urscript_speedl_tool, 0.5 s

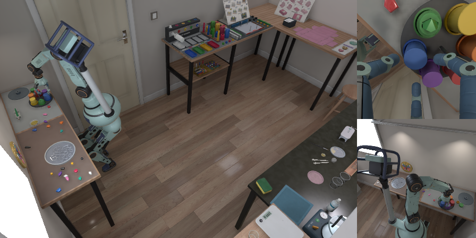R -1108 1327 1608, -3 100 -1, -84 -2 55, 63, tips 0 -40 146, 35 20 147, -34 19 146. Base. Camera 1411, 1 71 70, 100 -1 0

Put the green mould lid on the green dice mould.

speedl(in_tool([-0.067, 0.181, -0.028, 0.03, -0.03, -0.07]), a=5)
rq_move(141)
set_thumb([0.000, 0.000, 0.000])
set_index([0.000, 0.000, 0.000])
set_middle([0.000, 0.000, 0.000])
set_base([0.000, 0.000, 0.000])
